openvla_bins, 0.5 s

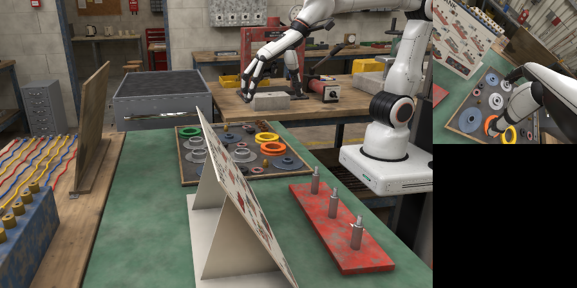R 181 -159 1060, 3 93 37, -99 8 -12, 136, tips 21 -16 175, 34 148 177, 9 149 178, -14 57 94, -30 55 85. Base. Camera 501, -3 -93 -37

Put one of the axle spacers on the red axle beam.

129 163 142 128 128 128 255 128 128 128 128 128 128 128 128 128 128 128 128 128 128 128 128 128 128
